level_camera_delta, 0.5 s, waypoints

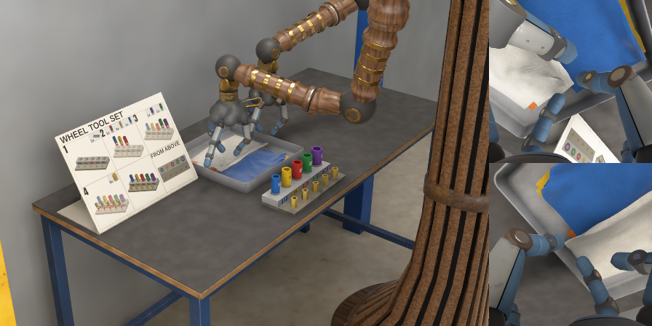R 73 1081 2269, -1 100 0, -89 -1 46, 31, tips 0 -25 178, 146 0 157, 0 25 179, -146 0 157. L -52 1081 2116, 0 100 0, 89 0 -45, 30, tips 0 25 179, 146 0 157, 0 -25 179, -146 0 157. Base. Camera 1166, 0 47 88, 100 0 0

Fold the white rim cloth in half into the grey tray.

R508433494500500500500t500500500i500500500m500500500r501500500 L508433494500500500501t500500500i500500500m500500501r500500500 B500500500
